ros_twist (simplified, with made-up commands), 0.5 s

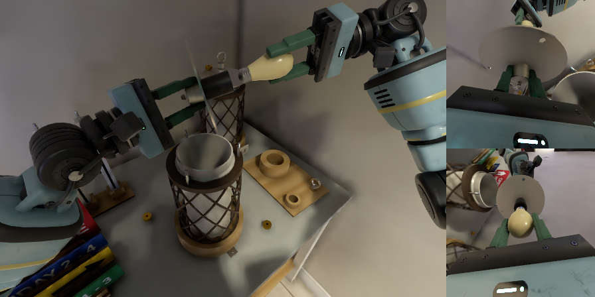R 531 -187 1218, 0 96 -26, -28 25 93, 46. L 529 -42 1179, 47 -88 10, -26 -25 -93, 33. Base. Head -12 41. Camera 180 -18 1356, 74 -16 -66, -21 -98 0

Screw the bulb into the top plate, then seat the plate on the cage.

right_twist: {linear: {x: -0.004, y: 0.022, z: -0.007}, angular: {x: 0.00, y: -0.43, z: 0.11}}
right_gripper: {position: 0.041}
left_twist: {linear: {x: 0.000, y: 0.000, z: 0.000}, angular: {x: 0.00, y: 0.00, z: 0.00}}
left_gripper: {position: 0.023}
cmd_vel: {linear: {x: 0.000, y: 0.000}, angular: {z: 0.000}}
head: {pan: 0.00, tilt: 0.00}
